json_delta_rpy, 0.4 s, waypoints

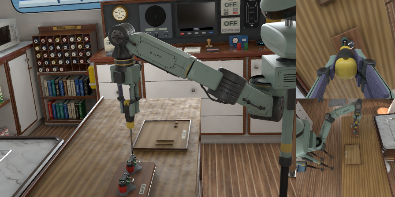R 727 191 246, 0 0 -100, -87 48 0, 31. Base. Camera 584 1419 685, 6 -95 -31, -100 -4 -7

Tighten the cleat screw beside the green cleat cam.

{"arm": {"position": {"x": 2.0, "y": 0.1, "z": -4.0}, "rotation": {"roll": -0.6, "pitch": 0.0, "yaw": -51.1}, "grip": 0.00}, "base": {"forward": 0.3, "left": 0.1, "turn_left": 0.0}}
